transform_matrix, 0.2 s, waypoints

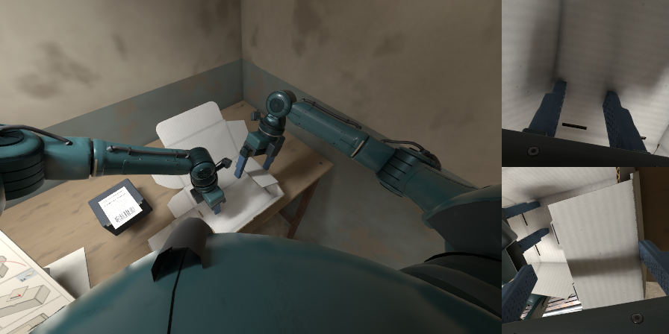R 459 -120 117, -17 38 -91, 37 -83 -42, 110. L 429 22 15, 1 0 -100, -91 -40 -1, 40. Base. Camera 100 -19 590, 61 -16 -78, -25 -97 0
right matrix: 0.912 0.372 -0.173 0.459 0.410 -0.829 0.380 -0.120 -0.002 -0.418 -0.908 0.117; gripper: 0.110
left matrix: 0.405 -0.914 0.006 0.429 -0.914 -0.405 0.000 0.022 0.002 -0.005 -1.000 0.015; gripper: 0.040
base: 0.000 0.000 0.000

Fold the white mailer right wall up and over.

right matrix: 0.910 0.392 -0.134 0.477 0.414 -0.858 0.302 -0.155 0.004 -0.331 -0.944 0.119
left matrix: 0.407 -0.914 0.010 0.428 -0.914 -0.407 0.007 0.023 -0.002 -0.012 -1.000 0.003; gripper: 0.041
